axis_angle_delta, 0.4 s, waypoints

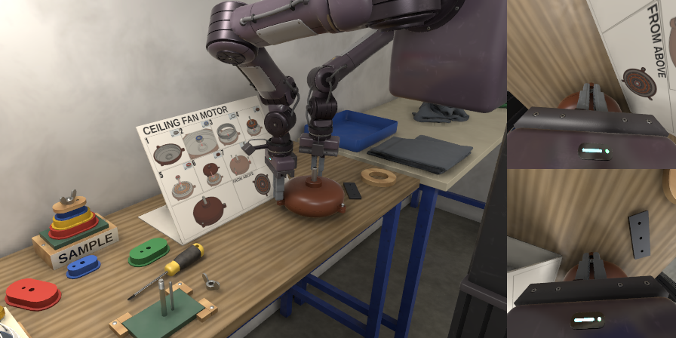R 444 -147 53, 1 0 -100, -87 -50 -1, 7. L 441 31 53, 0 -1 -100, 87 -50 0, 7. Base. Camera -215 796 577, 64 -65 -41, -71 -70 1

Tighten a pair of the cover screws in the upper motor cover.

right position: -0.3 -0.1 -0.1; rotation: 0.00 0.00 -1.00 23.5; gripper: 2.2
left position: 0.2 -0.1 -0.1; rotation: 0.00 -0.02 -1.00 23.5; gripper: 2.2
